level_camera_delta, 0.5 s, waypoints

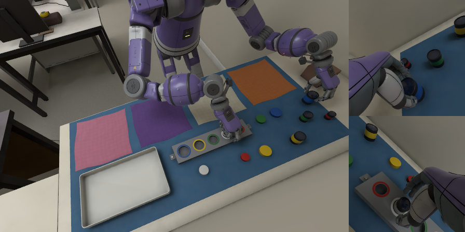R 169 626 311, 0 100 0, 57 0 -82, 50, tips 15 14 125, 24 79 126, 6 79 126, -10 40 66. L 566 618 468, 0 100 0, -56 0 83, 38, tips 16 -19 125, 24 -72 126, 7 -72 126, -10 -43 56. Base. Camera 674, -7 84 53, 100 9 0

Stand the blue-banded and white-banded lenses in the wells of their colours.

R494440501500510500501t500500500i500500500m500500500r500500500 L470441488500509500485t502482496i498509498m500509497r500500500 B500500500
